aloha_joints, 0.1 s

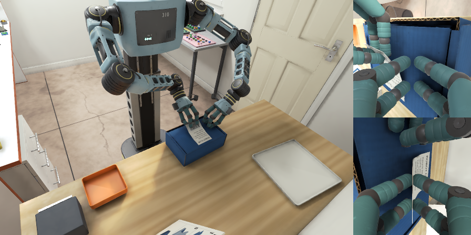R joints 66 9 -118 105 4 -90 116, 429 28 887, 82 4 -57, 57 3 82, 0, tips 19 -5 130, 19 7 130, -19 6 130, -19 -6 130. L joints 49 52 -78 93 111 -46 -72, 446 104 878, 0 -72 -69, -3 69 -72, 3, tips 19 10 131, 19 -10 131, -19 -10 131, -19 10 131. Torso joints 773. Base. Camera 951 -404 1513, -63 41 -66, 50 86 5
[0.861, 0.913, -1.365, 1.624, 1.935, -0.806, -1.257, 0.03, 0.019, 0.010, 0.131, 0.019, -0.010, 0.131, -0.019, -0.010, 0.131, -0.019, 0.010, 0.131, 1.149, 0.154, -2.055, 1.840, 0.077, -1.577, 2.030, 0.00, 0.019, -0.005, 0.130, 0.019, 0.007, 0.130, -0.019, 0.006, 0.130, -0.019, -0.006, 0.130, 0.773, 0.000, 0.000, 0.000]

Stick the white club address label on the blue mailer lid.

[0.861, 0.911, -1.366, 1.616, 1.936, -0.809, -1.257, 0.03, 0.019, 0.010, 0.131, 0.019, -0.010, 0.131, -0.019, -0.010, 0.131, -0.019, 0.023, 0.134, 1.150, 0.156, -2.055, 1.838, 0.077, -1.573, 2.029, 0.00, 0.019, -0.002, 0.129, 0.019, 0.001, 0.127, -0.019, -0.002, 0.127, -0.019, 0.001, 0.127, 0.773, 0.000, 0.000, 0.000]
